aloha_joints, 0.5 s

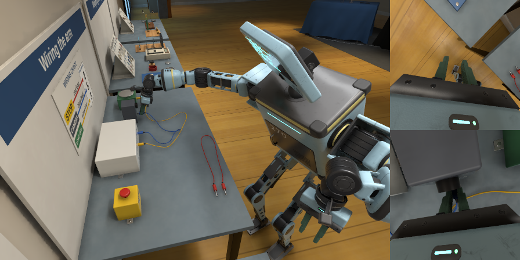R joints 102 73 -72 49 88 -65 -6, 530 -743 55, 34 -12 -93, -33 -94 0, 14. L joints 152 75 -103 133 -85 93 -111, 403 334 195, 20 5 -98, 20 -98 -1, 31. Torso joints 350. Base. Camera 842 463 818, -40 -69 -61, -86 51 -2
[2.645, 1.307, -1.801, 2.319, -1.477, 1.624, -1.943, 0.28, 1.780, 1.277, -1.252, 0.856, 1.538, -1.140, -0.108, 0.12, 0.350, 0.000, 0.000, 0.000]

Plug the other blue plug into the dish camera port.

[2.643, 1.302, -1.802, 2.315, -1.478, 1.623, -1.942, 0.28, 1.817, 1.173, -1.234, 0.678, 1.527, -1.139, -0.193, 0.00, 0.350, 0.000, 0.000, 0.000]
